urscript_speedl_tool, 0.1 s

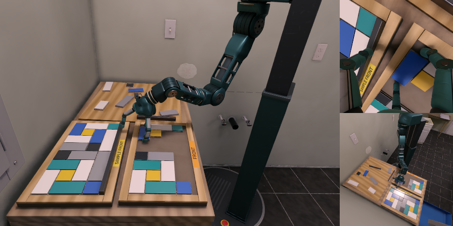R -112 518 766, -27 96 -2, 96 27 4, 120, tips 0 -68 153, 60 34 153, -60 34 153. Base. Camera 565, 3 49 87, 100 -6 0

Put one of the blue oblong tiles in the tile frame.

speedl(in_tool([0.013, -0.021, -0.025, 0.03, 0.53, -0.06]), a=5)
rq_move(48)
set_thumb([0.000, 0.000, 0.000])
set_index([0.000, 0.000, 0.000])
set_middle([0.000, 0.000, 0.000])
set_base([0.000, 0.000, 0.00])
